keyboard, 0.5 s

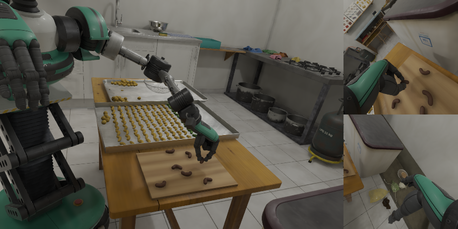R -231 153 372, 0 100 0, 77 0 -64, 96, tips 15 -12 123, 21 106 124, 4 106 125, -13 107 122, -28 104 102. L 166 437 645, 1 100 1, -100 1 -9, 0, tips 15 -36 125, 17 -57 126, 6 -44 68, -9 -41 61, -21 -40 55. Base. Camera 490, 5 41 91, 99 -13 0

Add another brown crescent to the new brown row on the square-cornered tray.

L> d3 r10 w110 q9
